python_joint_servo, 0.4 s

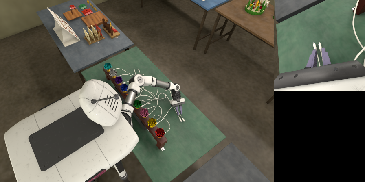R joints -43 98 125 79 20 62 109, 761 -41 855, -23 -68 -70, -95 32 0, 17. Torso joints 681. Base. Camera 65 -448 2248, 32 47 -82, 81 -58 -2
arm.servo_j([-0.759, 1.712, 2.178, 1.376, 0.352, 1.084, 1.896])
arm.gripper.move(0.017)
torso.move(0.681)
base.move(0.000, 0.000, 0.000)

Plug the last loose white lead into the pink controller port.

arm.servo_j([-0.744, 1.691, 2.192, 1.440, 0.378, 0.989, 1.861])
